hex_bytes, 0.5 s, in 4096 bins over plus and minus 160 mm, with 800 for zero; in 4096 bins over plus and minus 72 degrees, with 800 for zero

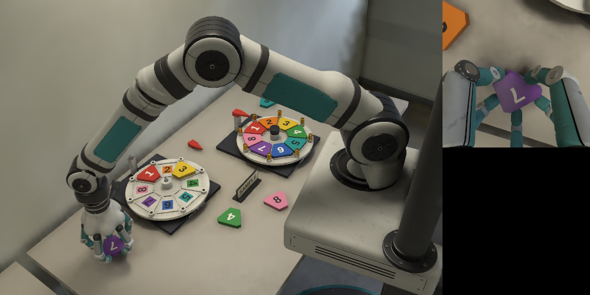R -344 870 693, 0 100 0, 45 0 -89, 59, tips 0 -39 146, 30 -10 146, 21 30 146, -21 30 146, -31 -10 146. Base. Camera 912, -5 63 77, 100 7 0

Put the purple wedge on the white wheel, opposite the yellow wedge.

C224D95797FE7F8D2EB83800800800800800800800800800800800800800800800800800800
